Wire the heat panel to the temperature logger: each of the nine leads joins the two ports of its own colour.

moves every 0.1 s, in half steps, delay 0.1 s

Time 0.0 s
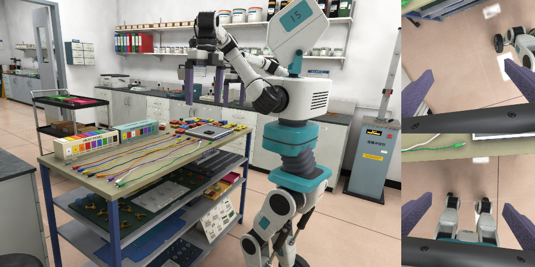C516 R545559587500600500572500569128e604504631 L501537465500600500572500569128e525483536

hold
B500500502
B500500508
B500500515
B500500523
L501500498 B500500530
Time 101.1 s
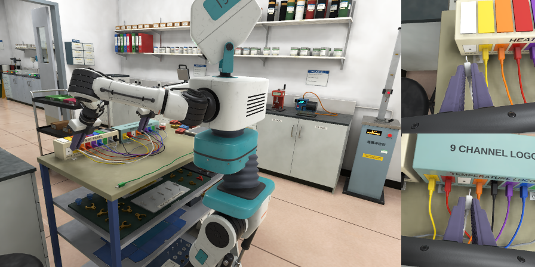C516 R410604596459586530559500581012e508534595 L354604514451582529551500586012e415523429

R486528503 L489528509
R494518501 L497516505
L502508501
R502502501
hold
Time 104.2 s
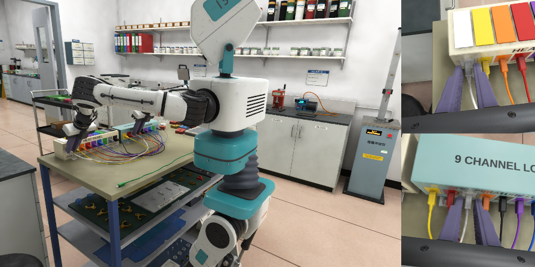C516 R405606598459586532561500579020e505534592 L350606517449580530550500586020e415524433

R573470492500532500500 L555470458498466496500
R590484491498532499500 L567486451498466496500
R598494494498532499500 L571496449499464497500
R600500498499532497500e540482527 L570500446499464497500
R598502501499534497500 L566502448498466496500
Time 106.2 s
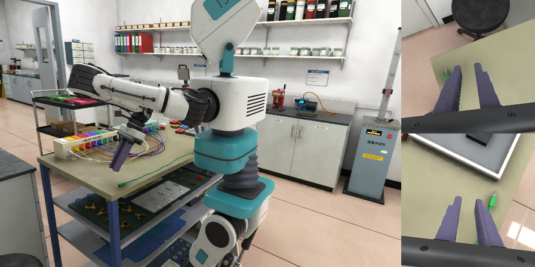C516 R506607598516587548595500468025e553532613 L420607465464586464428499569024e416519427

R550514500499524497500 L534514475501474498500
R530508499499516497500 L520510485499482497500
R512504501500508500500 L509506494
R504502501 L503502499500498500500
R500500500
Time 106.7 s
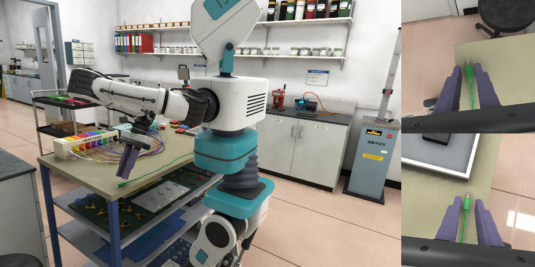C516 R516610598523587544588500453025e557534614 L426610460472587459417500556024e416521426

hold
hold
hold
R499508502 L499506502
R498516503 L497514501500502500500
R499526502 L498526499
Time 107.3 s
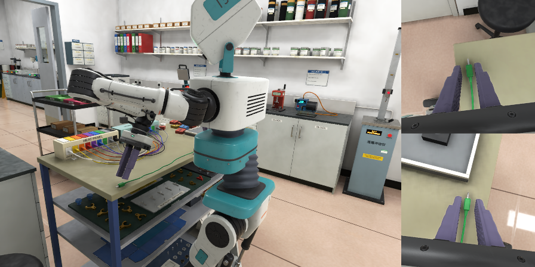C516 R516611598523587544588500453025e557534614 L426611460472587459417500556024e415522427

R500532500500498500500 L498534499
R500530500 L500530500
R499520502 L500520500
R500510500 L499508502
hold
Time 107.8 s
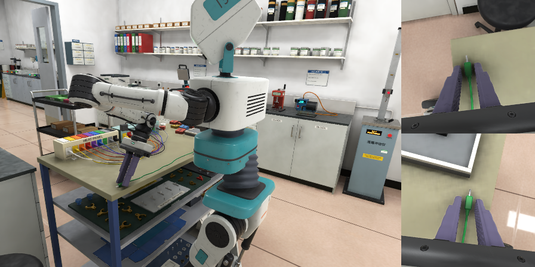C516 R516618599523586545589500454025e556537614 L426618460471586459418500557024e415525429

L500504500
R500504500498500499475 L500504500501500498476
hold
R500504500499500502500
hold
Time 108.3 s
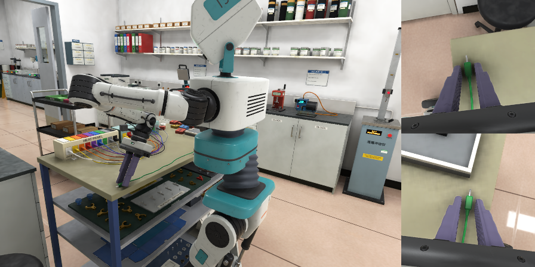C516 R515618598523587544589500454012e556537614 L426618460472587459418500557020e415525428

R502504501
hold
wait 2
R502492501500494500500 L499492502500506500500
R499478502500488500500 L498476503500514500500
R486458507500478500500 L493456514500524500500
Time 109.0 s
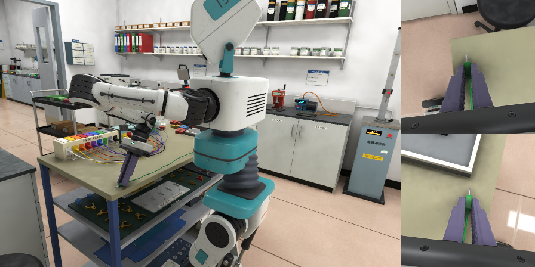C516 R515617599521587545590500457012e557536614 L426616461470587460420500559012e415524427

R472444510501470498500 L484446530500534500500
R452442518500466500500e499464497 L474444553499536502500
R437448522500466500500 L465446573499538502500
R426464527500466500500 L460462584500538500500
R419480530500464500500 L457480589500538500500e503484536
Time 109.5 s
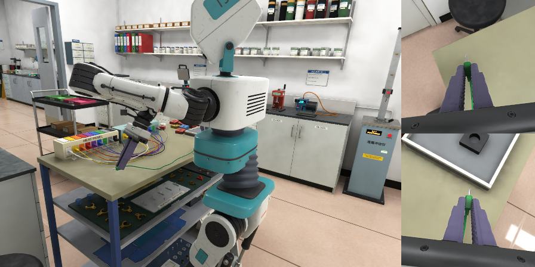C516 R503603603508587549599500485012e557529613 L419602474459587471443500582012e416516432

R418490529500464500500 L456492591500538500500e504488541
R418498529502464501500 L456498591502538501500e503492538
R418500529501464503500 L456500591502538501500e501500534
R420500528499464502500 L457500592502538501500
R419500527500464500500 L456500593503538499500
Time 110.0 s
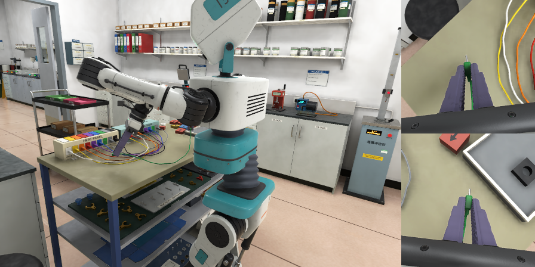C516 R481601611491587549598500519012e552528613 L407601499451586487476501597012e417514443

R418500529502466501500e479498498 L457500592503538499500
R418500529501466503500e481492497 L456502591502538501500
R419500527501464503500 L456500591502538501500
R420500528500464500500 L457500592500538500500
R419500527500464500500 L457500592502538501500
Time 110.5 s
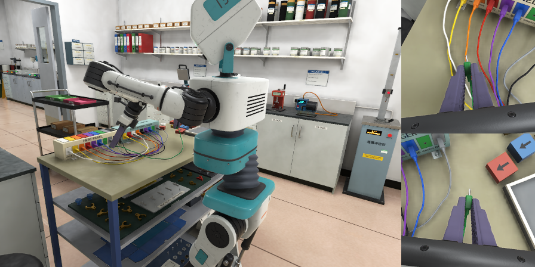C516 R458601619475587543586500550012e544528612 L395600525450587505512500599012e418517453

R419502527499464502500 L456502591502538501500
R419502527501464503500 L457504589502538501500
R426510527502466501500e465506491 L458510583502538501500
R433520525502468501500 L462520574502536501500
R452530518499474502500 L470532552503528499500
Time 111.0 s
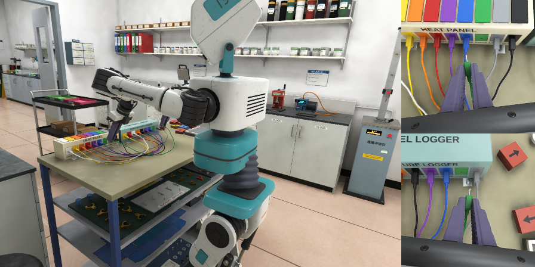C516 R436602627462587533565500576012e534530609 L384602549455587523546501589012e419524463

R471538511499482502500 L480538533503518499500
R484530506 L492530516
R494518501 L497520505500502500500
R500508500
hold
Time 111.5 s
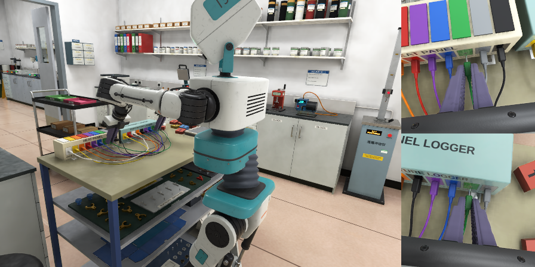C516 R430609630458586528556500583012e532535609 L380609556458586528556500583012e420530466

hold
hold
R499500502 L497502501
R494500506 L494502506
R487502508 L489502509
R485502512 L485500512
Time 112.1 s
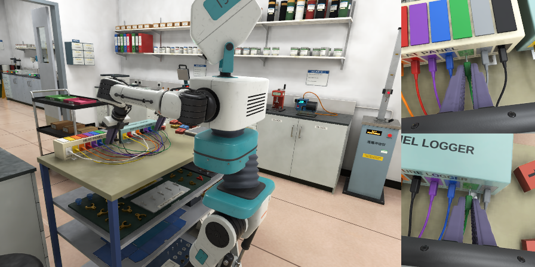C516 R429609630458586528557500582012e530535608 L379609557459587528556500583012e420531467

R483500510 L483500510
R482502512502500501500 L482500512501500503500
R485502512 L483500510502500504500
R487502508 L486500510
R490502508504500505500 L488500507504500505500
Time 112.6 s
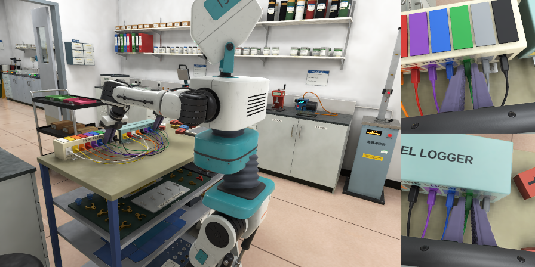C516 R426609632459586528556500583012e527536607 L376610559459587528556500583012e421532470

L490500508506500506500
hold
R488502507502500504500
hold
hold
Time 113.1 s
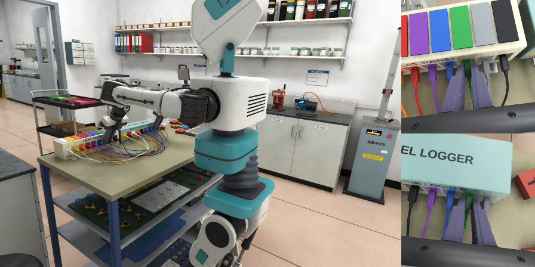C516 R426610632458586529556500583012e528536607 L376610559457586529556500583012e421532469

R495500504501500503510 L494500506502500501510
R499500502500500500508 L499498502500500500508
R500500500
hold
L500500500
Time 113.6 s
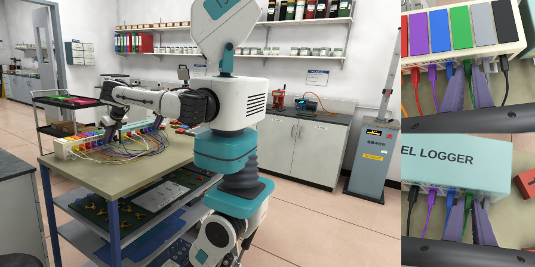C516 R426609632458586529556500583020e528536607 L376609559458586529556500583020e421532469

hold
hold
hold
R500486500 L500484500
R499466497 L501466498
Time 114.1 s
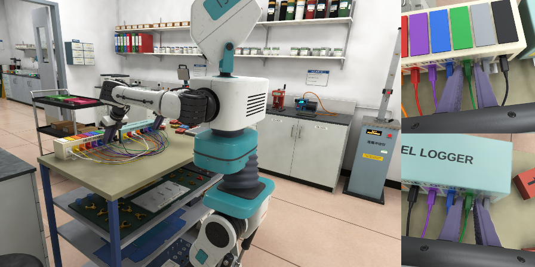C516 R426609632458586529556500583020e528535607 L376608559457586529556500583020e421531468

R501442491e504464501 L501442491
R502424482500500500510 L502426479500500500510
R506414466 L502414461e491444453
R508414450500500500520 L503414442500500500520e490440436
R509422436 L503422427
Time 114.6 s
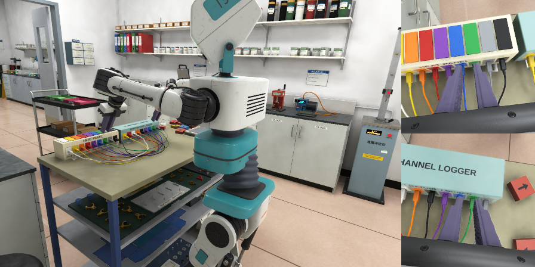C516 R427588625457585530556500583030e531525608 L376588550457585529556500583039e419518457

R508434431 L504436423
R508458435 L505460428
R508484442 L504484437
R505496460 L501498455
R501500477 L501500474
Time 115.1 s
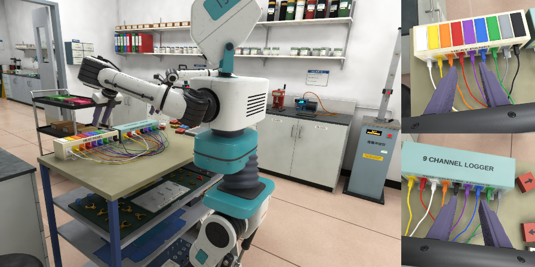C516 R429578609457585530556500583040e531519607 L377578533457585530556499583040e417513439

R500502490 L501502488
hold
hold
L500500500
hold
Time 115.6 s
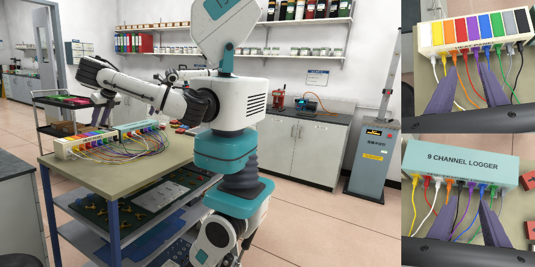C516 R429578607457585530556500583040e531519606 L377578531457585529556500583040e417513437

hold
hold
hold
hold
hold
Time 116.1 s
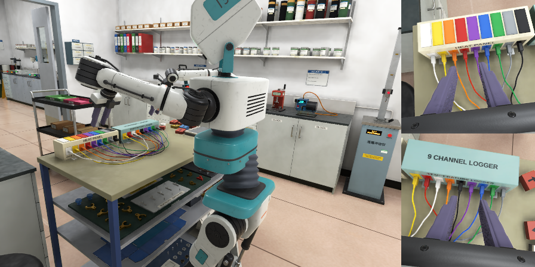C516 R429578607457585529556500583040e531519606 L377578531457585529556500583040e417513437

done
